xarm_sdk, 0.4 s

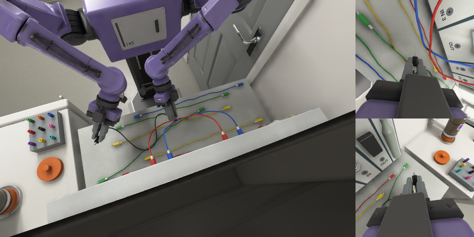R 462 -269 170, 47 -58 -67, -65 -74 17, 14. L 449 11 91, 62 5 -78, 62 -64 45, 14. Base. Camera 717 -67 776, -34 13 -93, 34 94 0
right.set_servo_cartesian([461.8, -269.1, 170.0, 165.4, -46.3, -30.9])
right.set_gripper_position(127)
left.set_servo_cartesian([449.0, 10.7, 91.1, 150.0, -25.4, 57.8])
left.set_gripper_position(130)
base.move(0.0, 0.0, 0.0)

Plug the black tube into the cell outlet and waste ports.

right.set_servo_cartesian([499.0, -298.3, 212.3, 157.7, -43.7, -11.1])
right.set_gripper_position(74)
left.set_servo_cartesian([482.9, -107.7, 97.7, 140.1, -24.1, 47.3])
left.set_gripper_position(77)
